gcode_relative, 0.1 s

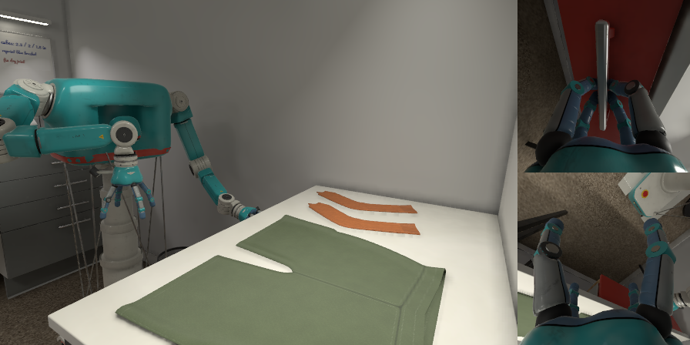R 452 -170 875, 0 0 -100, 0 100 0, 126, tips 0 -73 123, 72 0 123, 0 72 123, -72 0 123. L 556 324 705, 95 14 -26, 8 73 68, 14, tips 0 13 124, 14 0 124, 0 -14 124, -12 0 124. Base. Camera 1304 -584 1177, -65 73 -21, 75 66 2

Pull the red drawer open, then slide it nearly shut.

T2 G91 G1 X0.0 Y0.0 Z0.0 A0.0 B0.0 C0.0 S0.0
T2 M100 (thumb) 0.0 -5.6 -3.8
T2 M100 (index) -7.8 0.0 -7.3
T2 M100 (middle) 0.0 7.3 -7.3
T2 M100 (ring) 7.4 0.0 -6.5
